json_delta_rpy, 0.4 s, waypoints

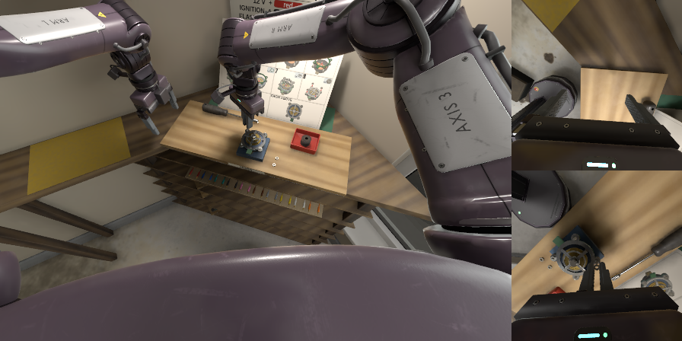R 593 -20 98, 0 0 -100, 84 54 0, 9. L 625 248 114, 0 0 -100, 92 -40 0, 110. Base. Camera 125 -5 589, 50 -5 -86, -9 -100 0

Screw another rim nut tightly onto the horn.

{"right": {"position": {"x": -2.0, "y": 2.3, "z": -9.9}, "grip": 0.00}, "left": {"position": {"x": -0.1, "y": -0.1, "z": 0.1}, "rotation": {"roll": 0.1, "pitch": 0.0, "yaw": 0.0}}}
